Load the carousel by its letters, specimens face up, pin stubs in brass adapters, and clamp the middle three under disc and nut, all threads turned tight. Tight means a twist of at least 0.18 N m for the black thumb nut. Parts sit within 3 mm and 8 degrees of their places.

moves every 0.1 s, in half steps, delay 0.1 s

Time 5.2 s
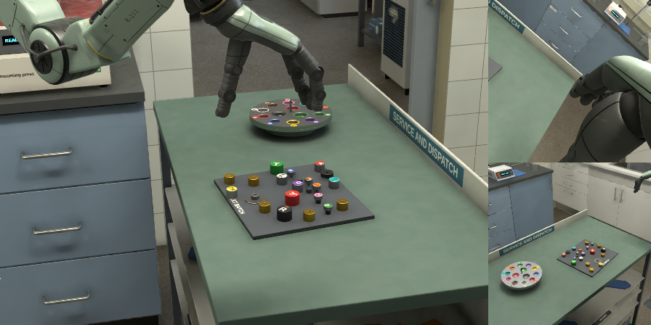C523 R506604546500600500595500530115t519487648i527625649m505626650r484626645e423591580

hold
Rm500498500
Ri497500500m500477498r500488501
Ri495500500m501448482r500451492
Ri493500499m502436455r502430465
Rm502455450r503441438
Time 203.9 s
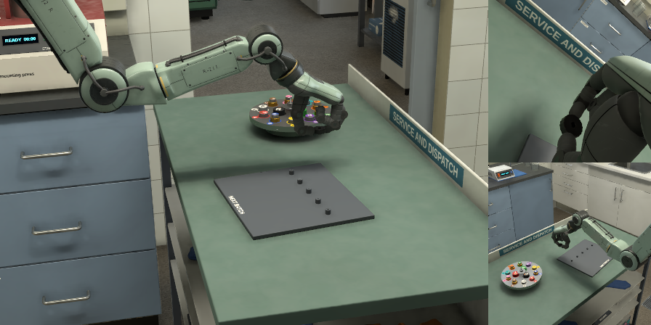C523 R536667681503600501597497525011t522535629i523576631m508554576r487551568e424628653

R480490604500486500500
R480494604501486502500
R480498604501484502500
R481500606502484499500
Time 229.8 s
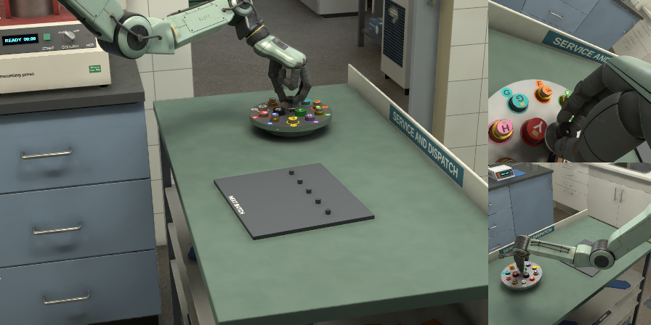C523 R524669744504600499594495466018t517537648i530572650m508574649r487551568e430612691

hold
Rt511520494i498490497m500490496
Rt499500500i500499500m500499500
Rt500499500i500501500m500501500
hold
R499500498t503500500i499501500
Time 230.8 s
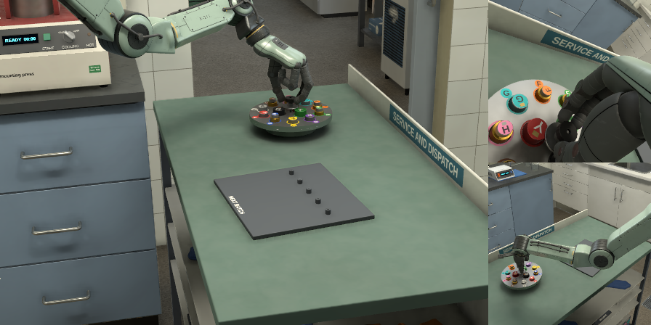C523 R524669744504600499593495464031t518530648i530579650m508581650r487551570e430612691

Rt502497500i501507500m501504500r500498508
Ri501501500r500499506
Ri500498500m500499500
Rr500500502
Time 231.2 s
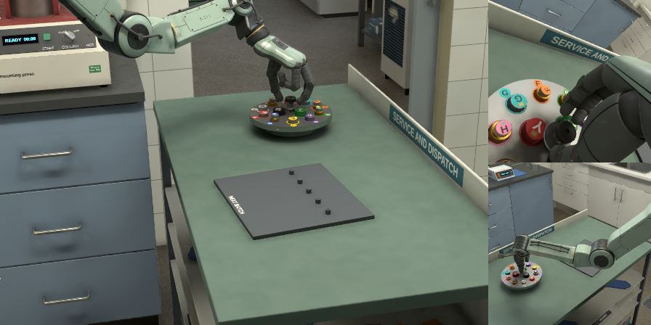C523 R524669744504600499593495464040t519527648i531586650m508585650r487548578e430612691

hold
hold
R500490500500486500500t500496501i500505500m500504500
R500480500500470500500t500492501i500508500m500508500
R498466497500466500500t500490500i500511500m500511500
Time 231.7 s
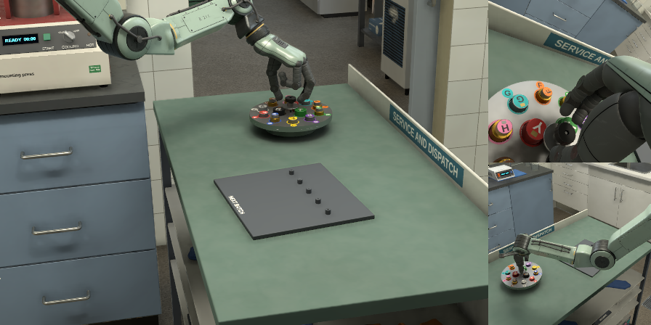C523 R524667744504600499597495475047t519523649i531589650m508589650r487548579e428614689

R497454495500466500500t500490500i500509500m500510500
R489442490500468500500m500506500
R477436484500468500500
R462436475500468500500i500501500
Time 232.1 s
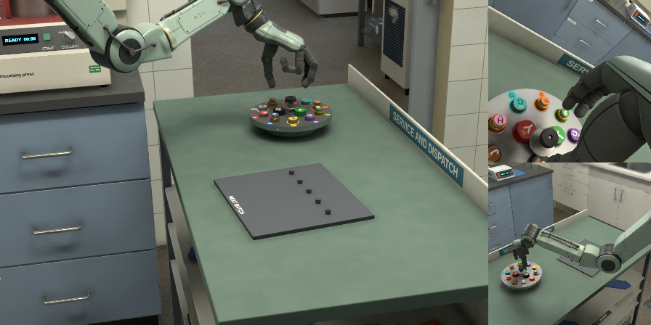C523 R522656743505600500600495497065t519514649i531598650m508598650r487548579e426618684

R451442465500466500500
R444452458499466503500
R441460457499468503500
R449470462499468503500
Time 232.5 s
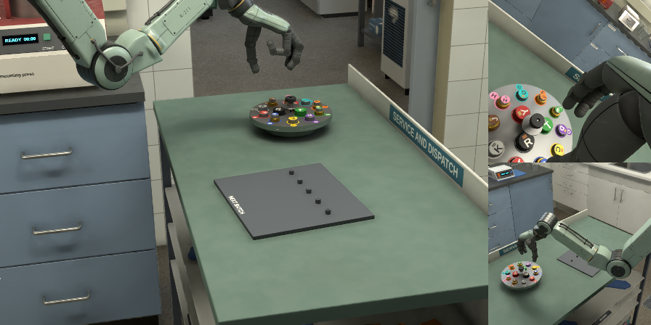C523 R509643734505600501596494526066t519513649i531598650m508599650r487548579e418626673

R457480471498470501500
R475490483500482500500
R491498494499494503500
hold
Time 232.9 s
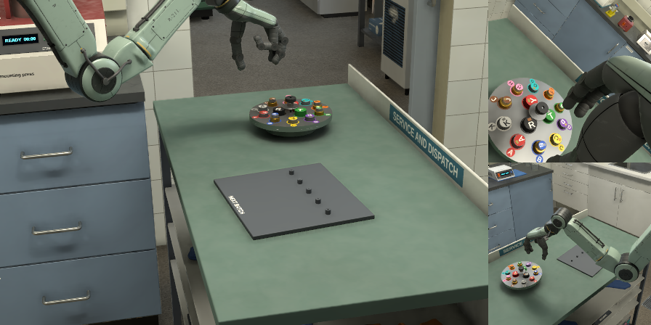C523 R503640729505600502592494540066t519513649i531598650m508599650r487548579e415629668

hold
hold
hold
hold
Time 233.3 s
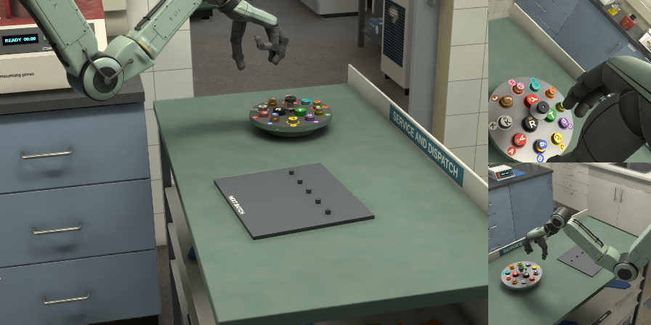C523 R503640730504600501592495540066t519513649i531598650m508599650r487548579e415629669

hold
hold
hold
hold
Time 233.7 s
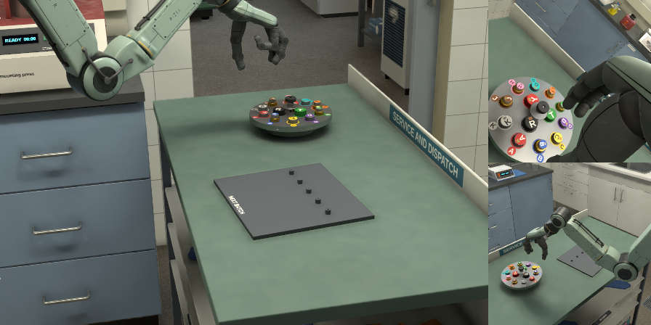C523 R503640730504600501592495540066t519513649i531598650m508599650r487548579e415629669

R500500500
hold
hold
hold
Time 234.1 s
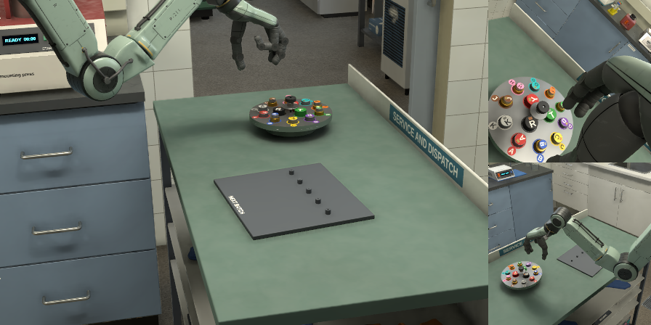C523 R503640730504600501592495540066t519513649i531598650m508599650r487548579e416629669

done
